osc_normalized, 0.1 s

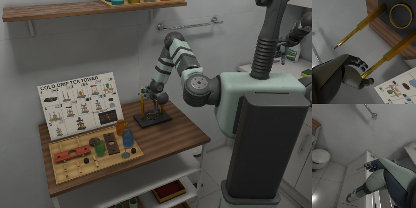R 418 -239 427, 0 0 -100, 100 0 0, 81, tips 13 -10 103, 18 89 104, 3 90 105, -11 90 102. L 468 450 204, 42 87 -25, -90 44 1, 30, tips 12 -18 104, 20 -60 105, 5 -61 105, -8 -33 56. Base. Camera -768 360 879, 85 1 -52, 1 -100 0

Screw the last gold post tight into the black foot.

[0.003, 0.001, -0.001, 0.000, 0.000, 0.000, -1.00, 0.000, 0.000, 0.000, 0.000, 0.000, 0.000, 0.000, 0.000, 0.000, 0.000, 0.000, 0.000, -0.003, 0.003, 0.014, -0.049, 0.025, 0.033, 0.26, 0.000, 0.000, 0.000, 0.000, 0.000, 0.000, 0.000, 0.000, 0.000, 0.000, 0.000, 0.000, 0.000, 0.000, 0.000]
